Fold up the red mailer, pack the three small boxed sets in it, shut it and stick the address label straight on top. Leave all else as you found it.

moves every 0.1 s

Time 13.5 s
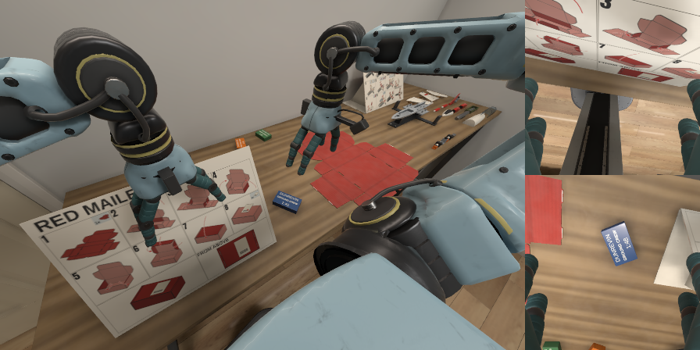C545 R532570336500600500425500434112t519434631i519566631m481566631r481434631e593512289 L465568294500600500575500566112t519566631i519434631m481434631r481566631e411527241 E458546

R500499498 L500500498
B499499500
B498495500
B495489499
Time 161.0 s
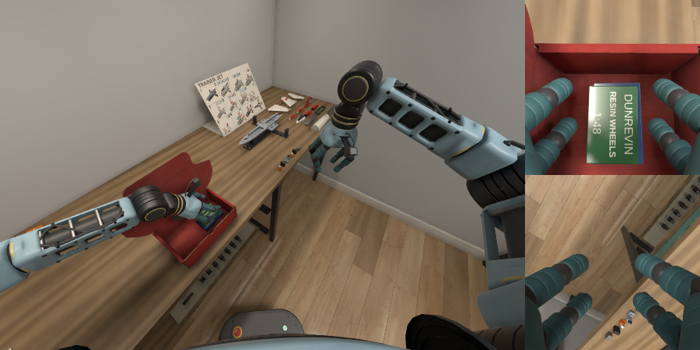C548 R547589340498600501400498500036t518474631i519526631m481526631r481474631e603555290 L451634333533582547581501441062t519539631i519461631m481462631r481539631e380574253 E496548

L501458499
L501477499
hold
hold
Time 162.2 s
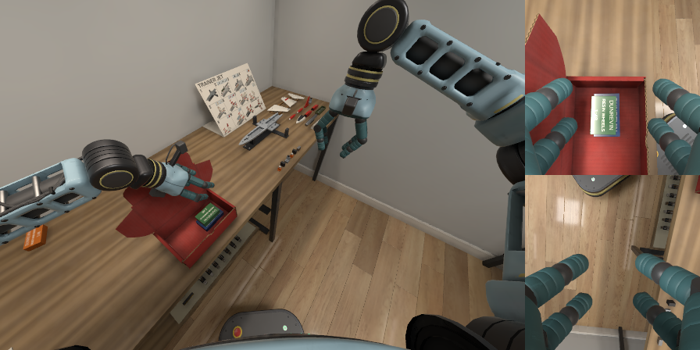C548 R544565333488598483415498553036t518474631i519526631m481526631r481474631e601537290 L454596328533582547581501441062t519539631i519461631m481461631r481539631e378562254 E496548

R510439503488539510500e497477494 L509434487
R514440508489539512500e497482495 L508434487
R517441511490538512500e497484495 L508434488
R520444516492538513500e497485495 L508434488
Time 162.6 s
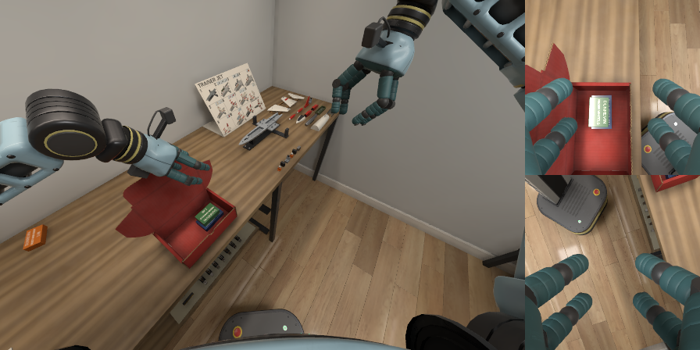C548 R548544336467593481447499585036t518474631i519526631m481526631r481474631e600530288 L456574324533582547581501441062t519539631i519461631m481461631r481539631e379556258 E496548

R523446519494538514500 L508437488
R525449523496538515500 L506455490
R525453523497536514500
R518467516498526510500 L501492497
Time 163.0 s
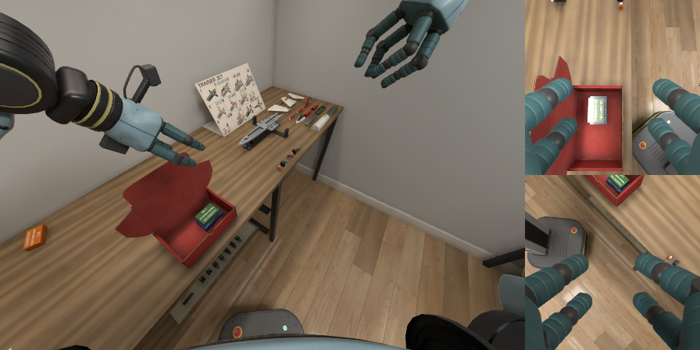C548 R555527343447584494487500599036t518474631i519526631m481526631r481474631e599525286 L458558321533582547581501441062t519539631i519461631m481461631r481539631e382551264 E496548

R509482508
L499499499
hold
hold
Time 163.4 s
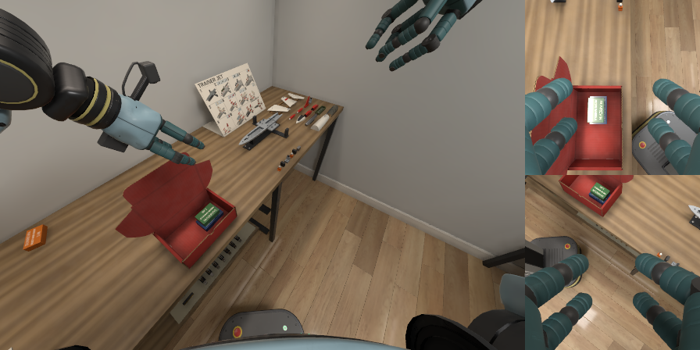C548 R557522346443582499500500600036t518474631i519526631m481526631r481474631e599524286 L459557321533582547581501441062t519539631i519461631m481461631r481539631e382551265 E496548

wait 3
R500499498
hold
hold
B500500501
B500501506
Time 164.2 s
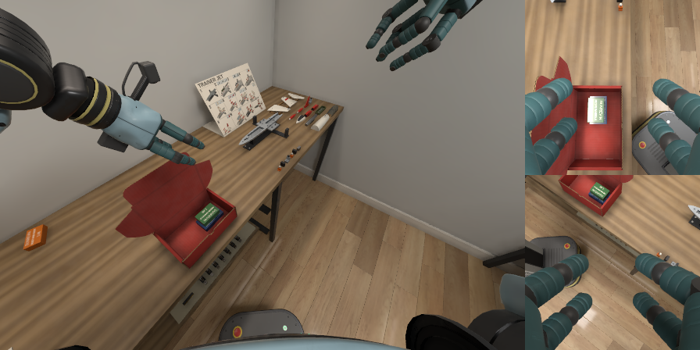C548 R558522346443582500500500600036t518474631i519526631m481526631r481474631e599524285 L459557321533582547581501441062t519539631i519461631m481461631r481539631e382551265 E496548

B500503512
B500505519
R497499498 B500506525
B500507532
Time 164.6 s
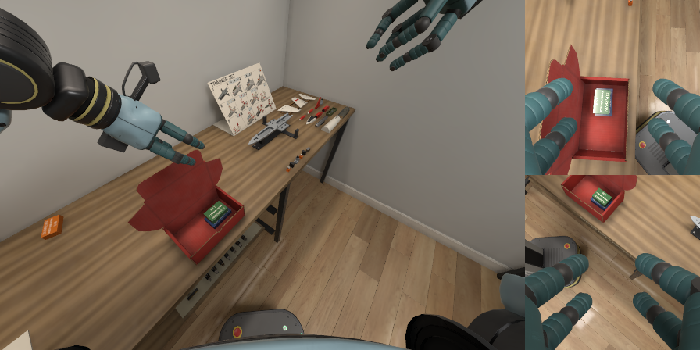C548 R557522346443582500500500600036t518474631i519526631m481526631r481474631e600524284 L458557321533582547581501441062t519539631i519461631m481461631r481539631e383551266 E496548

B500508538
B500510544
B500511549
B500513554
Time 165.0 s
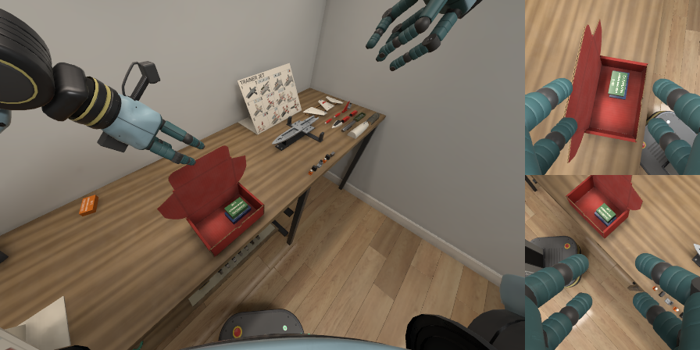C548 R557522346443582500500500600036t518474631i519526631m481526631r481474631e598524285 L458557321533582547581501441062t519539631i519461631m481461631r481539631e382551265 E496548

B499514560
B499515565
B499515569
B500516573
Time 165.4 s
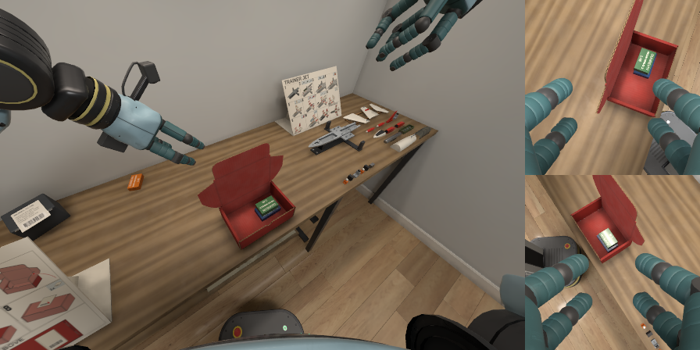C548 R557522345443582499500500600036t518474631i519526631m481526631r481474631e601524283 L459557321533582547581501441062t519539631i519461631m481461631r481539631e384551268 E496548

B499518577
B499519580
B499519582
B499519584
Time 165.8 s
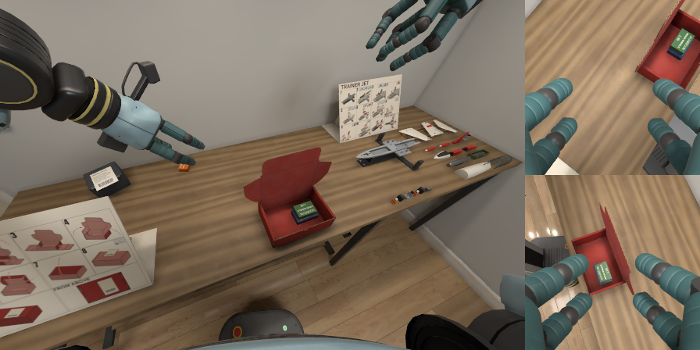C548 R557522345443582499500500600036t518474631i519526631m481526631r481474631e602524282 L459557321533582546581501441062t519539631i519461631m481461631r481539631e385551268 E496548

B499519586
B499520588
B499520589
B499520589
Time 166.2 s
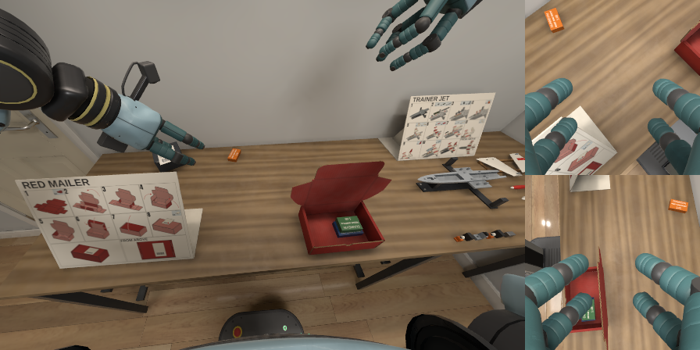C548 R557522345443582499500500600036t518474631i519526631m481526631r481474631e602524282 L459557321533582547581501441062t519539631i519461631m481461631r481539631e385551268 E496548

B499520588
B499520588
B499520586
B499519585
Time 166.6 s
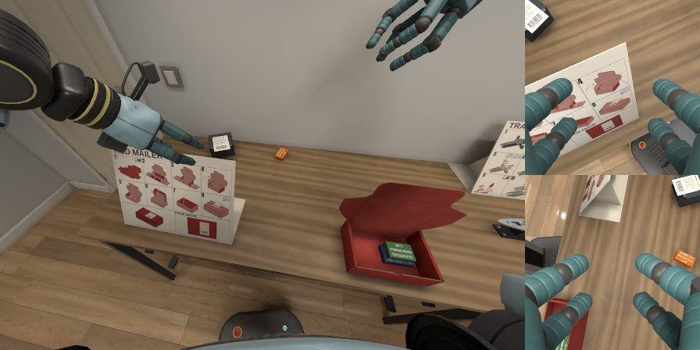C548 R557522345443582499500500600036t518474631i519526631m481526631r481474631e602524282 L459557321534582547581501441062t519539631i519461631m481461631r481539631e385551268 E496548

B499519582
B499518580
B499517577
B499516573
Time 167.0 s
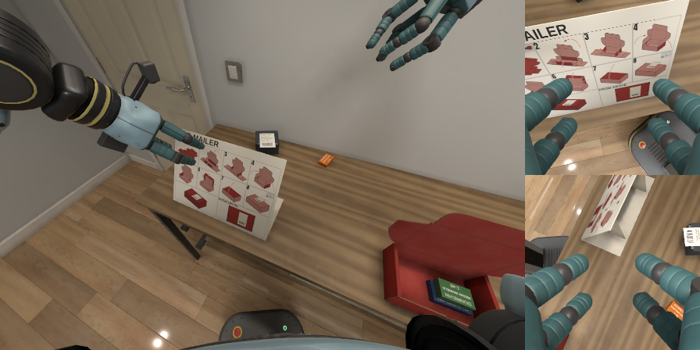C548 R557522345443582499500500600036t518474631i519526631m481526631r481474631e602524283 L459557321534582547581501441062t519539631i519461631m481461631r481539631e384551268 E496548

B499516569
B499515565
B500514560
B500512555
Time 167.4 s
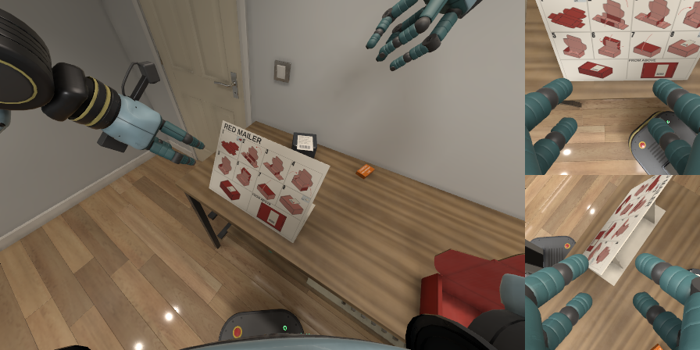C548 R557522345443582500500500600036t518474631i519526631m481526631r481474631e601524284 L459557321534582547581501441062t519539631i519461631m481461631r481539631e384551267 E496548

B500511549
B500510544
B500509538
B500507532
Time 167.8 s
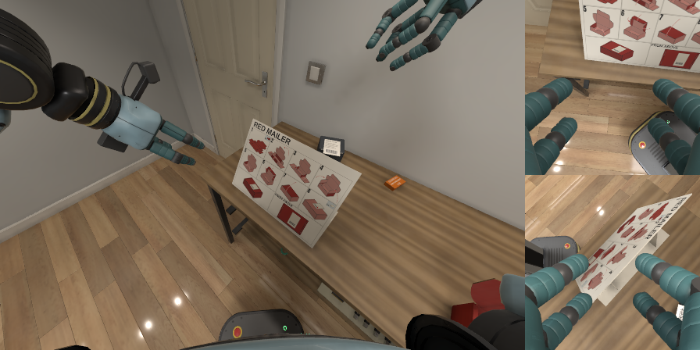C548 R557522345443582499500500600036t518474631i519526631m481526631r481474631e600524284 L459557321534582547581501441062t519539631i519461631m481461631r481539631e383551266 E496548

B500506525
B500504519
B500503512
B500501506
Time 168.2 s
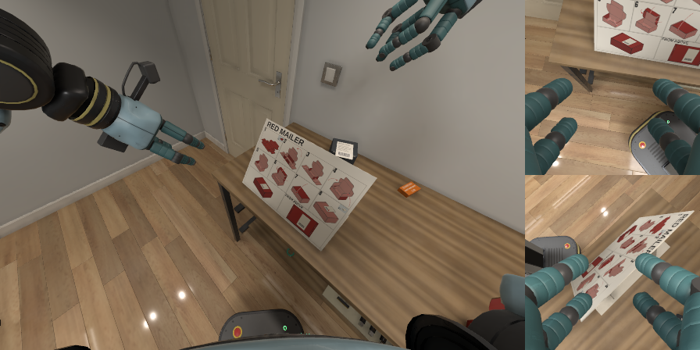C548 R557522346443582500500500600036t518474631i519526631m481526631r481474631e599524285 L459557321534582547581501441062t519539631i519461631m481461631r481539631e382551265 E496548

hold
R501500498
hold
hold
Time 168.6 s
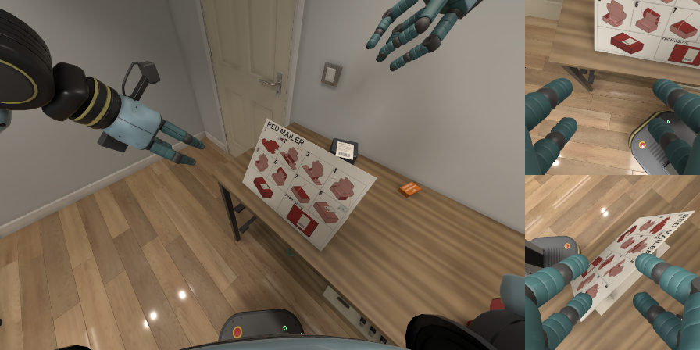C548 R557522345443582500500500600036t518474631i519526631m481526631r481474631e599524285 L459557321533582547581501441062t519539631i519461631m481461631r481539631e382551265 E496548

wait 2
R500502498 L500502499
R500507498e499507501 L500507499e500508501
R500514498e498515501 L500514499e500515501
R500522499e497522502 L500522499e501523501
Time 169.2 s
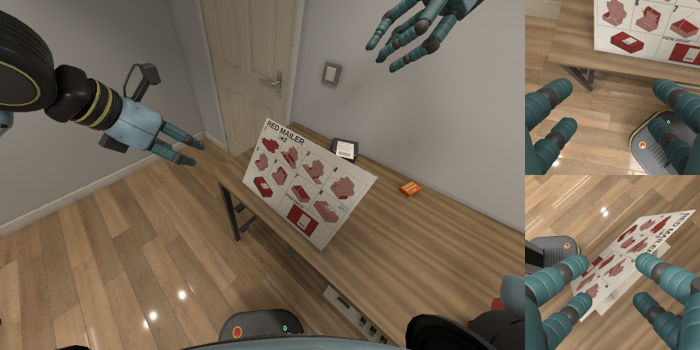C548 R558523345443582500500500600036t518474631i519526631m481526631r481474631e599524285 L459558321533582547581501441062t519539631i519461631m481461631r481539631e382551265 E496548

R499528499e499528501 L500528499e500528500
R499534499e502532500 L500534499e499531499
R500534498e502532500 L500534498e499531498
R500531498e500531501 L500531498e500531500
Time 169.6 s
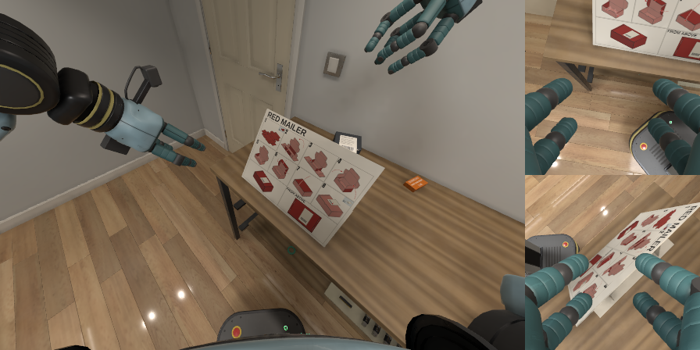C548 R557524345443582500500500600036t518474631i519526631m481526631r481474631e600525285 L459559321534582547581501441062t519539631i519461631m481461631r481539631e382552264 E496548

R501529498e499530501 L500529498e500530500
R500528499e499529502 L499528499e501530501
R500526499e499527501 L499526499e500527501
R500524499e498524501 L500524499e501525501
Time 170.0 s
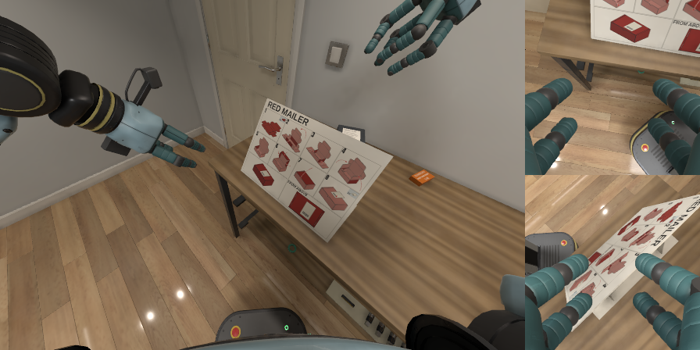C548 R557524346443582500500500600036t518474631i519526631m481526631r481474631e600525285 L458559321533582547581501441062t519539631i519461631m481461631r481539631e382552264 E496548

R500524498e498524501 L500524499e501525501
R500525498e498526501 L500526499e501527501
R499527498e499527501 L500527499e500528501
R499527499e499527501 L500526499e501527501
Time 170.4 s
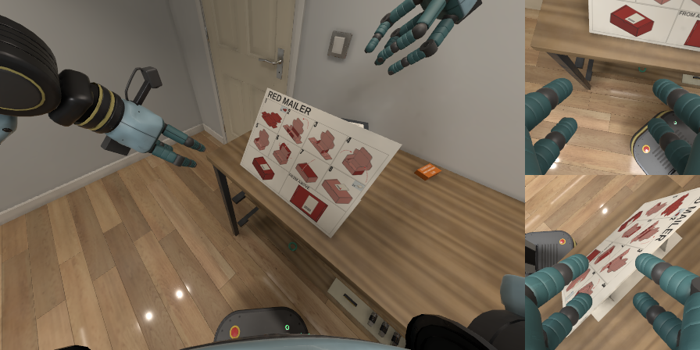C548 R557524345443582500500500600036t518474631i519526631m481526631r481474631e600525285 L458559321533582547581501441062t519539631i519461631m481461631r481539631e382552264 E496548

R500526499e499526501 L500525499e500526501
R500524498e498525501 L500524498e501525501
R500522498e496524502 L500522498e501525502
R500517498e494520502 L500517499e502522503
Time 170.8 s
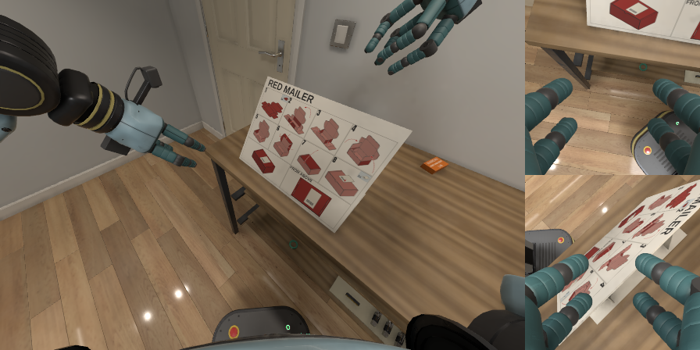C548 R557524345443582500500500600036t518474631i519526631m481526631r481474631e600525285 L459559321533582547581501441062t519539631i519461631m481461631r481539631e382552264 E496548

R500510499 L500510499e502514503
Le501507502
hold
hold
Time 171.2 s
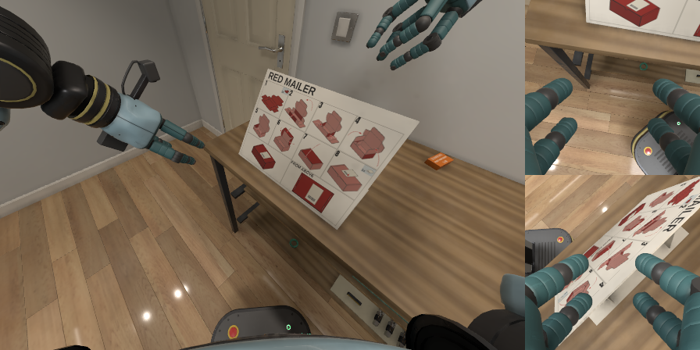C548 R558522345443582499500500600036t518474631i519526631m481526631r481474631e599523285 L459557321533582547581501441062t519539631i519461631m481461631r481539631e382551265 E496548

hold
hold
R514510511500514500500t500498500i500503500m500503500r500497500
R528519523500527500500t500487500i500514500m500514500r500486500
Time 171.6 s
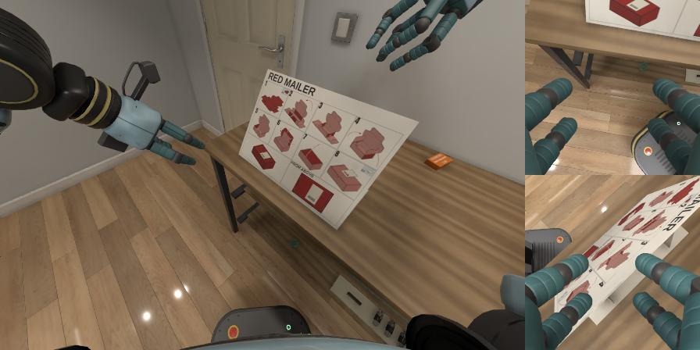C548 R558522346443582500500500600036t518474631i519526631m481526631r481474631e599524285 L459557321533582547581501441062t519539631i519461631m481461631r481539631e382551265 E496548

R541526531500538500500t500487500 L500500499
R546528533501541500500
R547529532501542500500
R548530530501542500500
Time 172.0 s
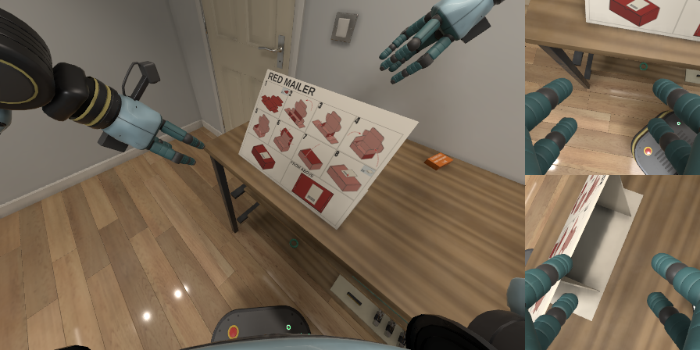C548 R572532358449582526546501589061t518461631i519539631m481539631r481461631e607529280 L458557321533582547581501441062t519539631i519461631m481461631r481539631e382551265 E496548

R548531527501542500500
R549532525501543499500e518512482
R550532523501543499500
R551532520501543499500
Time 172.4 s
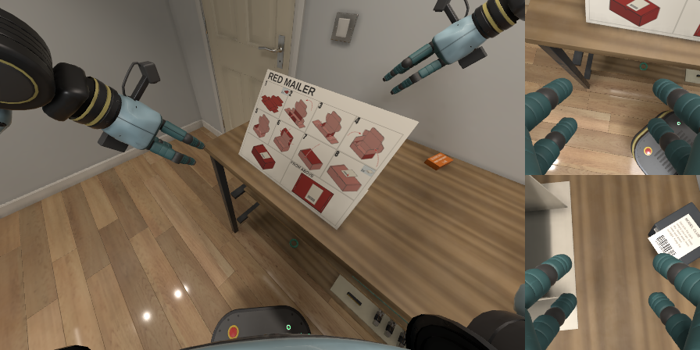C548 R589543368467582547582500557062t518461631i519539631m481539631r481461631e614534275 L458557321533582547581501441062t519539631i519461631m481461631r481539631e382551265 E496548

R551533517501542500500
R552533514500542500500
R553533510501542500500
R553534507501543499500
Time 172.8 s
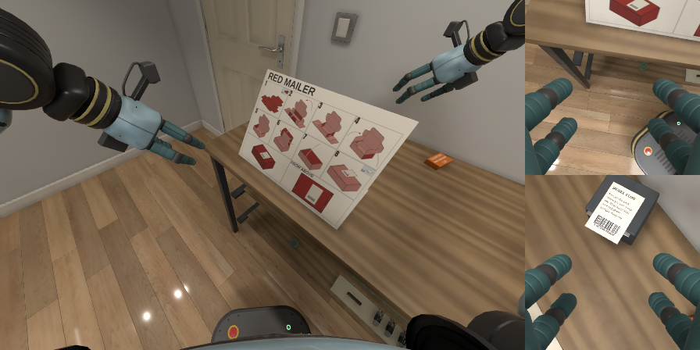C548 R607554373492582556599501512063t518461631i519539631m481539631r481461631e617538272 L458557321533582547581501441062t519539631i519461631m481461631r481539631e382551265 E496548

R553534503501543499500
R554534499500543499500
R553534495500542499500e500504502
R553534492500542499500e498502505
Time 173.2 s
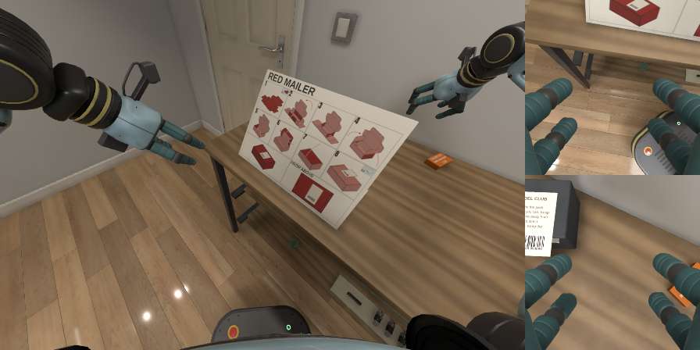C548 R626566374520582553593501464063t518461631i519539631m481539631r481461631e618541271 L458557321533582547581501441062t519539631i519461631m481461631r481539631e382551265 E496548

R553533488500543499500
R553532485500543499500
R552532482500543498500
R549530481500540498500
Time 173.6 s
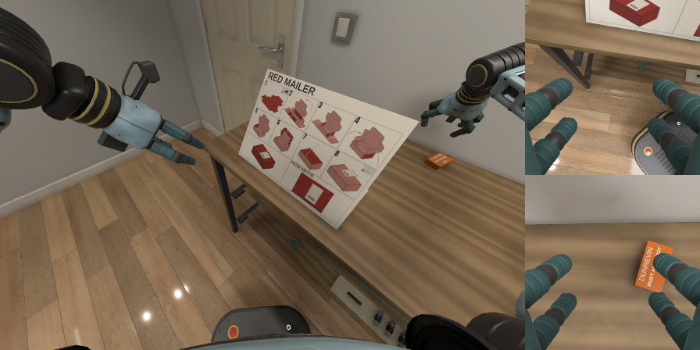C548 R645577370542583537565501424062t518461631i519539631m481539631r481461631e617542273 L458557321533582547581501441062t519539631i519461631m481461631r481539631e382551265 E496548

R534521485500529498500
hold
R505503495500506499500
hold
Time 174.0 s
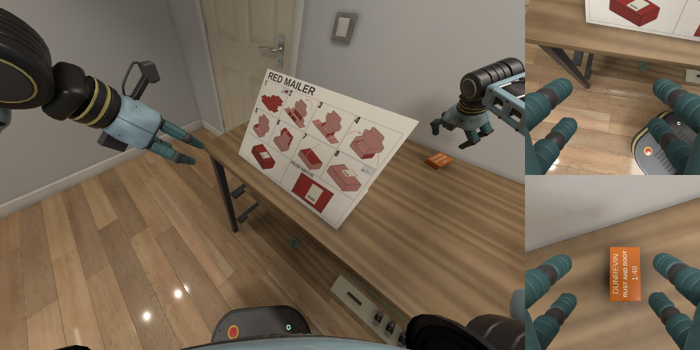C548 R653583366551582525544500410062t518461631i519539631m481539631r481461631e615543276 L458557321533582547581501441062t519539631i519461631m481461631r481539631e382551265 E496548

hold
hold
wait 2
R498498500
hold
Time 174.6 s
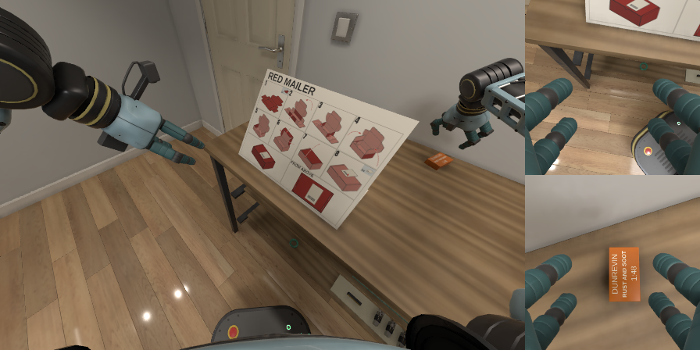C548 R653583366552582525544500410062t518461631i519539631m481539631r481461631e615543276 L458557321533582547581501441062t519539631i519461631m481461631r481539631e382551265 E496548

hold
hold
hold
R504521494
R509542491500501500500
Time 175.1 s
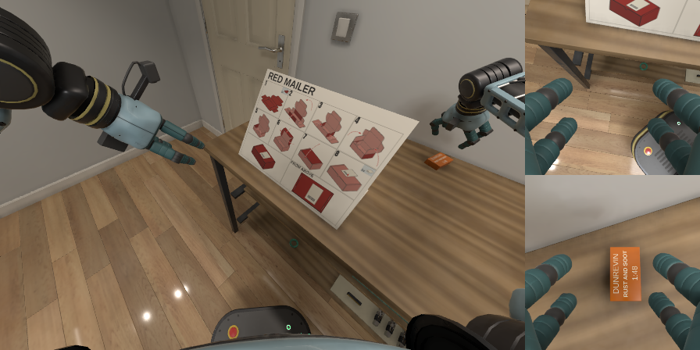C548 R653583366552582525544500410062t518461631i519539631m481539631r481461631e615544276 L458557321533582547581501441062t519539631i519461631m481461631r481539631e382551265 E496548

R517558493
R522558499e496517508
R520544503e492513513
R514528503e492507512
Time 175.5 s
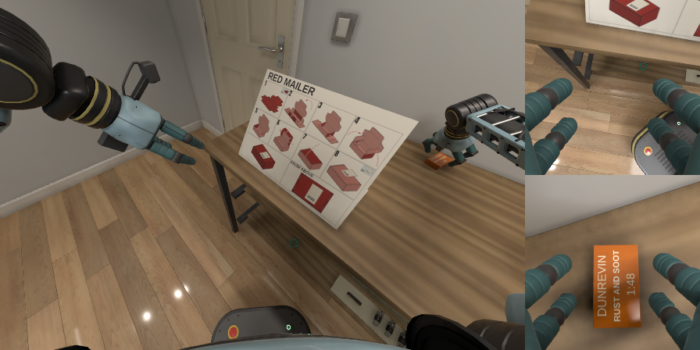C548 R660603365552582524543499410062t518461631i519539631m481539631r481461631e615549277 L458557321533582547581501441062t519539631i519461631m481461631r481539631e382551265 E496548

R507513502
hold
hold
hold
hold
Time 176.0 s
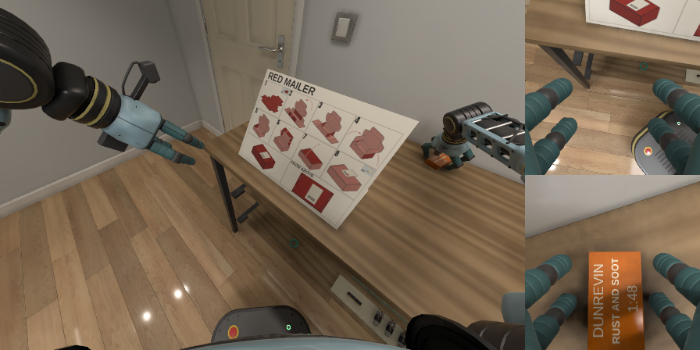C548 R662606366552582524543500410062t518461631i519539631m481539631r481461631e614550279 L458557321533582547581501441062t519539631i519461631m481461631r481539631e382551265 E496548

Rt500512500i500488500m500488500r500512500
hold
Rt500512500i500488500m500488500r500512500
Rt500502499i500497499m500497499r500503499
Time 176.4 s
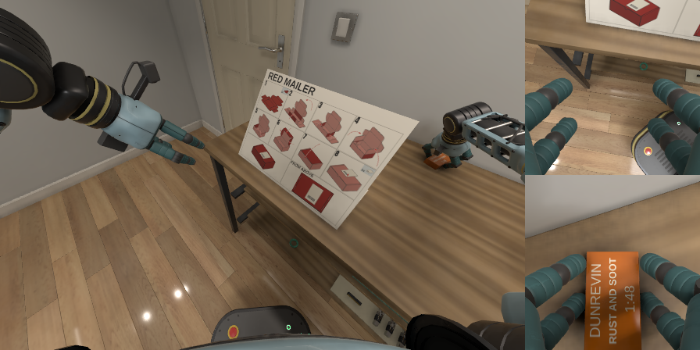C548 R662606366552582525543500410039t518473631i519528631m481529632r481471631e614550279 L458557321533582547581501441062t519539631i519461631m481461631r481539631e382551265 E496548

Rt500506499i500489498m500489498r500511498
Rt500511497i500482495m500481494r500519495
Rt500514496i500479493m500476492r500524493
Ri500485495m500477493
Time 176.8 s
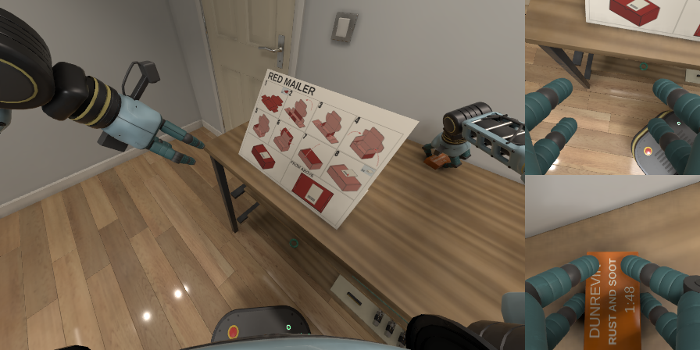C548 R662606366552582525543500410011t518484628i519511626m481528631r481472631e614550279 L458557321533582547581501441062t519539631i519461631m481461631r481539631e382551265 E496548

Rt500493503i500511504m500497501r500503501
Rm500496501r500504501
Ri500515505r500505500
Rm500494500r500506500
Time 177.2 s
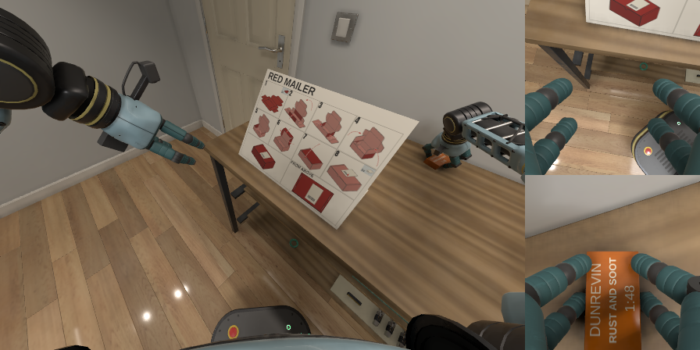C548 R662606366552582525543500410031t518476631i519523631m481529632r481471632e614550279 L459557321533582547581501441062t519539631i519461631m481461631r481539631e382551265 E496548

Rm500493499r500507499
Rm500492498r500508499
R499498499
R499493499m500491498r500509498
R499485499r500510498
